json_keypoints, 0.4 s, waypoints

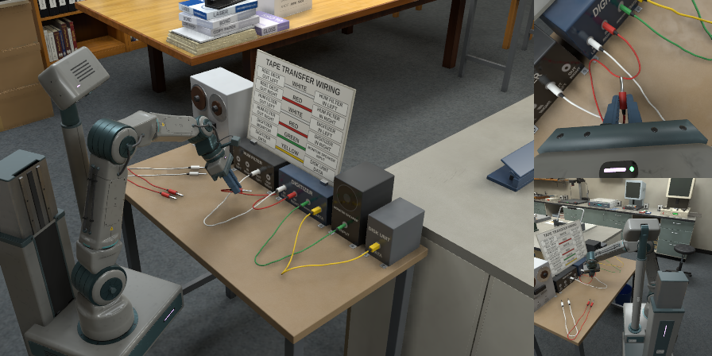R 233 466 79, 47 14 -87, 30 -95 1, 13. Base. Camera 975 -922 1086, -36 77 -53, 91 41 -1
{"arm": {"points": [176.9, 449.7, 183.6, 228.1, 481.8, 78.7, 237.7, 450.7, 78.9]}, "base": [0.0, 0.0, 0.000]}

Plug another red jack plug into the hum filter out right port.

{"arm": {"points": [198.8, 462.0, 177.8, 227.4, 514.0, 73.0, 243.1, 501.6, 73.0]}, "base": [0.1, 0.0, 0.000]}
